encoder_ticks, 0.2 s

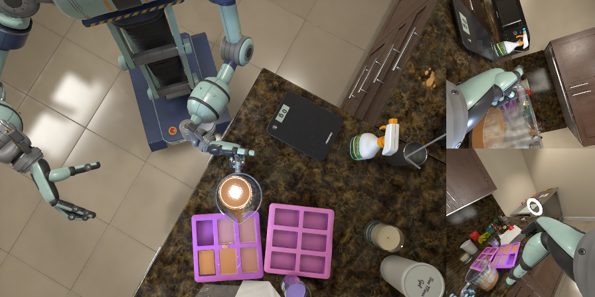R joints 28 48 -8 128 -123 63 -99, 548 -198 1198, 29 82 -49, 95 -31 4, 96, tips 15 -12 123, 21 106 124, 4 106 125, -13 107 122. L joints 23 11 -48 91 106 86 10, 612 163 1038, 96 5 29, 0 -99 16, 0, tips 54 -100 78, 22 -40 60, 5 -43 53, -12 -44 55. Torso joints 487. Camera 608 105 1921, -10 3 -99, 27 96 1
2365,2599,1953,3499,643,2764,924,96,15,-12,123,21,106,124,4,106,125,-13,107,122,2310,2172,1506,3084,3258,3026,2163,0,54,-100,78,22,-40,60,5,-43,53,-12,-44,55,487

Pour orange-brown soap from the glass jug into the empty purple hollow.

2363,2600,1955,3501,644,2763,925,96,15,-12,123,21,106,124,4,106,125,-13,107,122,2315,2173,1516,3115,3261,3026,2137,0,54,-100,78,23,-41,58,5,-45,52,-12,-45,53,487
